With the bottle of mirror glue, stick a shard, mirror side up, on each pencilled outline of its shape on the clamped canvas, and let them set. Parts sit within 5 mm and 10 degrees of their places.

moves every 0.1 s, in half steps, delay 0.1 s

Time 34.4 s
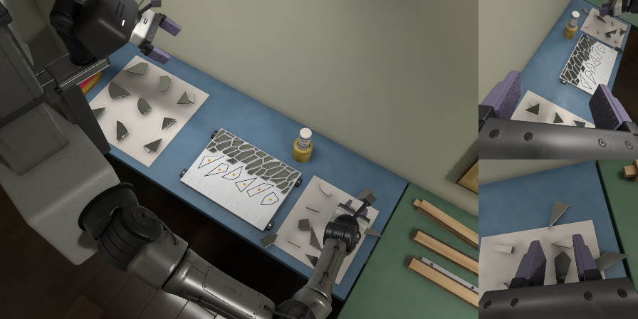C562 R582820381543560567584500446039e523757288 L451749473580557482478500403094e339694499

R500520500
R500538500e502508514
R498540500e502508514
R500526500e503506510
R500516498
hold
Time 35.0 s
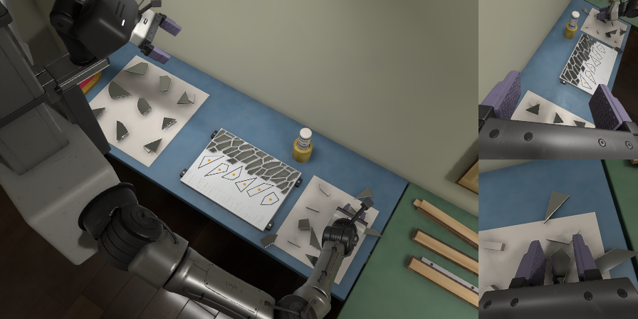C562 R582828381543560567584500446039e523759291 L451749473580557482478500402094e339694499

hold
R500500500
R500500500500500500484
hold
hold
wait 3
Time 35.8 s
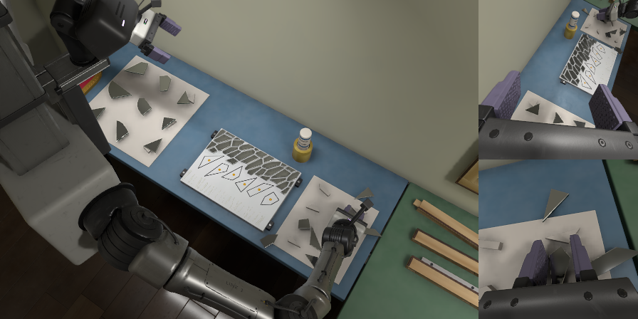C562 R582828381543560567584500446028e523760291 L451749473580557482478500403094e339694499

hold
hold
R500478500
R498452502
R485432506500502500500
R466428515
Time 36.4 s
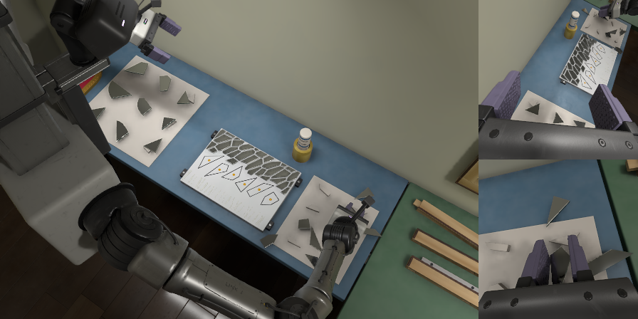C562 R581819381544560567584500445028e523756287 L451749473580557482478500403094e339694499

R436454528500504500500
R416482537500508500500
R406496542500510500500
R406498542502508500500
R408500542502508500500
